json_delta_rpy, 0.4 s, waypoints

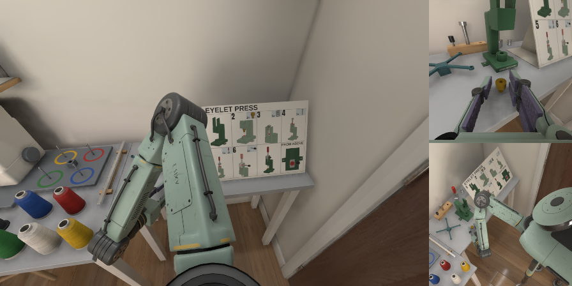R 614 171 33, 88 -36 -31, -38 -92 0, 34. Base. Camera 240 -1 583, 75 -1 -66, -1 -100 0

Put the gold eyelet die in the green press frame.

{"arm": {"position": {"x": 1.9, "y": -2.0, "z": -0.1}, "rotation": {"roll": 0.0, "pitch": 0.1, "yaw": -0.1}}, "base": {"forward": -0.1, "left": 0.2, "turn_left": 0.0}}
